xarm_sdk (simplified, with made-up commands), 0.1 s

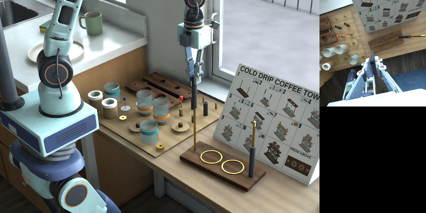R 398 -259 1069, 0 0 -100, 0 -100 0, 17. Base. Camera -690 -1292 1881, 57 63 -53, 73 -69 -4
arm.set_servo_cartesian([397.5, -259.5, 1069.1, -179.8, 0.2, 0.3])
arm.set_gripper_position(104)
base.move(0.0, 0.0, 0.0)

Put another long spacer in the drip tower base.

arm.set_servo_cartesian([397.5, -259.5, 1036.0, -179.9, 0.0, 0.3])
arm.set_gripper_position(50)
